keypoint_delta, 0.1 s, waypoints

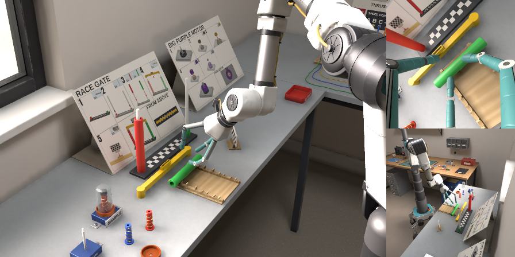R -2 853 1285, -48 80 36, 80 57 -19, 47, tips 0 -30 199, 26 15 200, -26 15 199. Base. Camera 957, 0 51 86, 100 -1 0

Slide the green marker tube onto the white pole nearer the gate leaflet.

R489523515525530490529517451i500500500m500500500 B500500500
